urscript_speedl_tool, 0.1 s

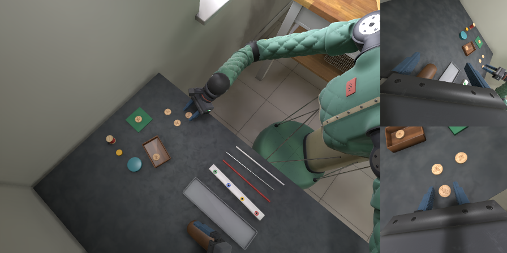R -11 953 389, -58 76 -29, -45 0 89, 45. L 8 784 -115, -64 66 39, 20 -35 92, 110. Camera 978, -1 95 32, 100 1 0

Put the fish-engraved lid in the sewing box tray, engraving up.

speedl(in_tool([-0.014, 0.000, 0.016, 0.00, 0.00, 0.00]), a=5) # right
rq_move(150) # right
speedl(in_tool([0.000, 0.000, 0.000, 0.00, 0.00, 0.00]), a=5) # left
rq_move(0) # left
